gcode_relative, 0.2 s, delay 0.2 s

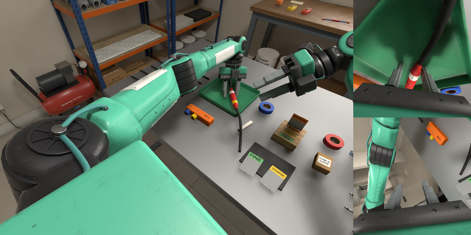R 547 226 1116, -63 54 -56, 49 -28 -83, 46. L 731 420 880, -26 -33 -91, 78 -63 1, 42. Camera 109 63 1450, 44 52 -73, 76 -65 0

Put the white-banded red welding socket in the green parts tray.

T2 G91 G1 X0.0 Y0.6 Z5.0 A0.0 B0.0 C0.0 S43.3
